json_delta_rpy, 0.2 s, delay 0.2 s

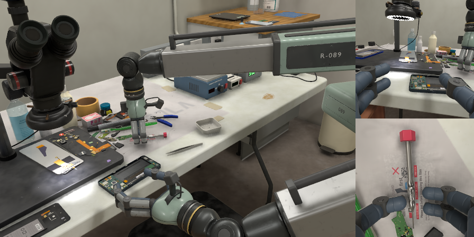R 667 -432 3, -4 0 -100, 10 99 0, 20, tips 0 -19 129, 12 18 131, -12 18 131. L 706 -131 75, 60 -80 0, -80 -60 0, 69, tips 0 44 144, 12 -43 145, -12 -43 145. Camera 711 415 509, -17 -87 -46, -98 21 -3

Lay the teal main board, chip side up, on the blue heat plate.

{"right": {"position": {"x": 1.2, "y": 1.8, "z": 20.2}, "rotation": {"roll": -0.4, "pitch": -0.3, "yaw": -2.5}, "grip": 0.21, "thumb": {"thumb_x": 0.0, "thumb_y": -5.7, "thumb_z": 0.4}, "index": {"index_x": 0.0, "index_y": 5.0, "index_z": 0.4}, "middle": {"middle_x": 0.0, "middle_y": 5.2, "middle_z": 0.4}}}
